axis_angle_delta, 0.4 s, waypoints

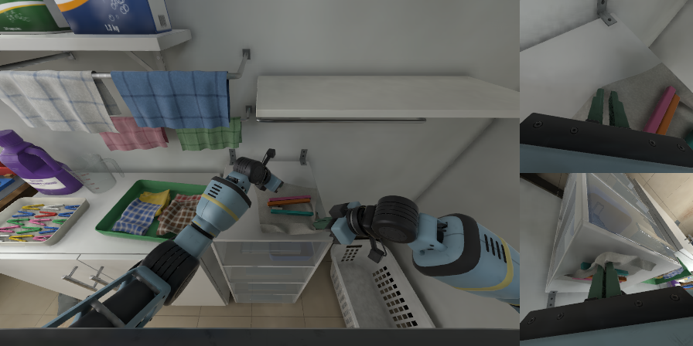R 431 -179 928, 42 43 -80, -72 70 0, 3. L 631 -73 897, 44 -51 -74, -76 -65 0, 11. Base. Head 0 43. Camera 152 0 1397, 73 0 -68, 0 -100 0

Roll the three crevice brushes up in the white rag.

right position: -0.1 -0.3 -0.3; rotation: 0.48 -0.43 0.76 14.1; gripper: 0.0
left position: 0.1 0.1 -0.2; rotation: 0.45 0.19 -0.87 0.9; gripper: 1.1
base: 0.0 0.0 0.0
head: -0.1 0.0
